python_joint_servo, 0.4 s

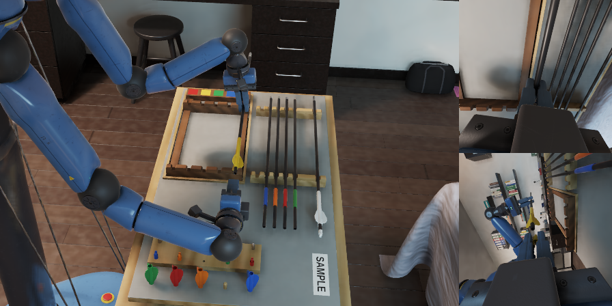R joints 7 22 54 86 -97 -14, 544 -53 173, -1 100 -5, 0 -5 -100, 9. L joints 14 18 99 2 -109 76, 545 328 173, 14 0 -99, 99 0 14, 8. Torso joints 793. Base. Camera 626 -1285 1229, -6 79 -61, 100 9 1
right.servo_j([0.128, 0.383, 0.949, 1.493, -1.691, -0.246])
right.gripper.move(0.009)
left.servo_j([0.252, 0.313, 1.728, 0.036, -1.900, 1.333])
left.gripper.move(0.008)
torso.move(0.793)
base.move(0.000, 0.000, 0.000)

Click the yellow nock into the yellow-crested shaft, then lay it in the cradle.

right.servo_j([0.102, 0.386, 0.919, 1.543, -1.669, -0.265])
right.gripper.move(0.000)
left.gripper.move(0.000)
